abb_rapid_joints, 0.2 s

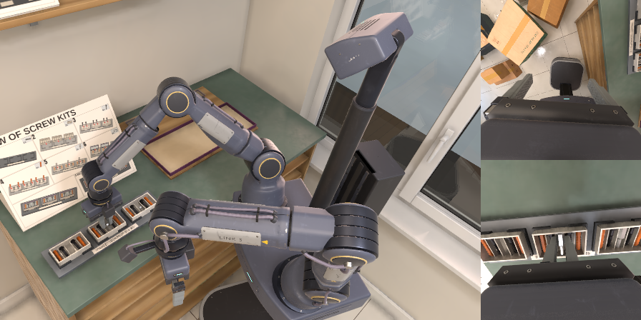R joints 7 49 1 82 -27 50 77, 548 -258 45, 0 0 -100, -91 -42 0, 14. L joints -25 19 0 90 -18 81 29, 429 118 318, 0 0 -100, 0 -100 0, 110. Torso joints 584. Base. Camera 535 535 1135, -33 -62 -71, -93 34 13
T_ROB_R: MoveAbsJ [6.9,49.1,0.7,82.5,-27.5,49.5,77.1], vmax, fine, tool0;
T_ROB_R: g_MoveTo 14.1;
T_ROB_L: MoveAbsJ [-25.1,18.6,-0.3,89.7,-18.3,80.9,29.1], vmax, fine, tool0;
T_ROB_L: g_MoveTo 110.0;
Set_torso [584.3];
Set_base [0.0,0.0,0.0];

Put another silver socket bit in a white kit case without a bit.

T_ROB_R: MoveAbsJ [6.7,49.6,0.4,82.5,-27.7,48.9,77.4], vmax, fine, tool0;
T_ROB_R: g_MoveTo 21.1;
Set_base [0.0,-0.1,0.0];
